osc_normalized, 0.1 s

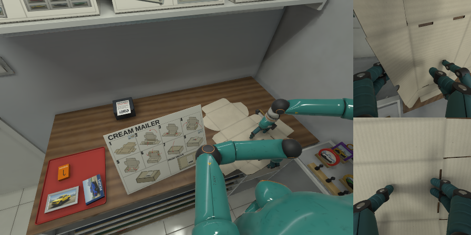R 470 -290 859, 8 0 -100, 22 -97 2, 77, tips 0 -48 145, 12 46 147, -12 46 146. L 338 -225 882, 32 -24 -92, 94 3 33, 73, tips 0 44 145, 12 -46 146, -12 -45 147. Base. Camera 105 315 1605, 62 -20 -76, -29 -96 1

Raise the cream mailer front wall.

[0.000, 0.000, 0.000, 0.000, 0.000, 0.000, -0.24, 0.000, 0.000, 0.000, 0.000, 0.000, 0.000, 0.000, 0.000, 0.000, 0.032, 0.019, 0.033, -0.006, 0.034, 0.037, -0.11, 0.000, 0.000, 0.000, 0.000, 0.000, 0.000, 0.000, 0.000, 0.000, 0.000, 0.000, 0.000]
